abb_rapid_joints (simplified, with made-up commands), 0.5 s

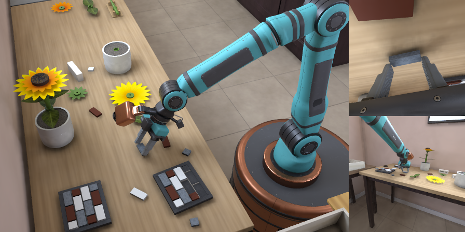R joints 20 1 117 11 29 -18, 718 -211 26, 55 -9 -83, 17 99 0, 52. Camera 1146 567 1017, -43 -58 -69, -80 59 0
MoveAbsJ [19.6,1.5,116.7,11.4,28.9,-18.0], v10, fine, tool0;
g_MoveTo 51.8;

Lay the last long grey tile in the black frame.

MoveAbsJ [12.4,-2.8,116.2,2.8,32.9,-4.3], v150, fine, tool0;
g_MoveTo 50.9;
